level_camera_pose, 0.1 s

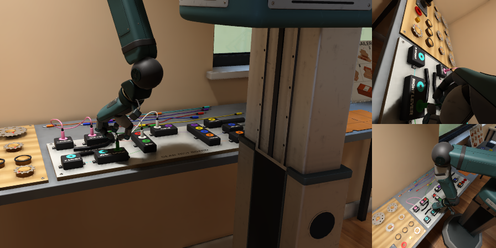R -182 360 971, 10 94 33, -96 0 27, 4, tips 18 33 107, 18 62 108, 6 43 75. Base. Camera 426, 1 31 95, 100 -2 0
R454590493510594533404500527004t500500500i500500500m500500500 B500500500

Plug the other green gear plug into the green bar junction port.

R454590493509594533404500527006t500498500i500501500
